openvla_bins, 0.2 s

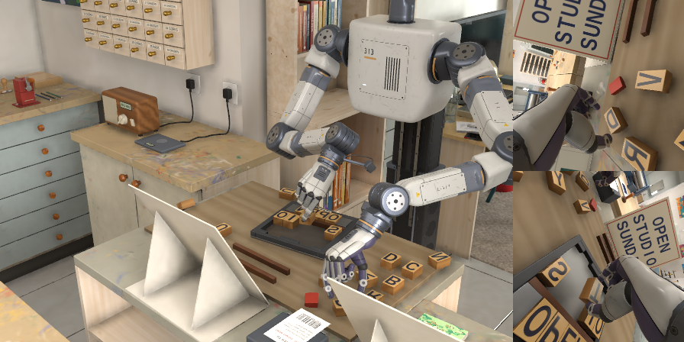R 140 115 1623, -32 80 50, -40 37 -84, 25, tips 15 19 124, 15 73 125, 6 45 62, -10 43 56, -22 42 51. L 194 262 1308, 6 100 2, 99 -7 11, 33, tips 15 -14 124, 15 -80 125, 7 -44 74, -10 -40 66, -22 -39 59. Base. Camera 825, -2 -92 -39

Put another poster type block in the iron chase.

147 131 124 128 149 138 26 128 128 128 128 128 128 128 128 128 128 128 128 128 128 128 128 128 128 128 129 128 88 128 128 128 128 128 128 128 128 128 128 128 128 128 128 128 128 128 128
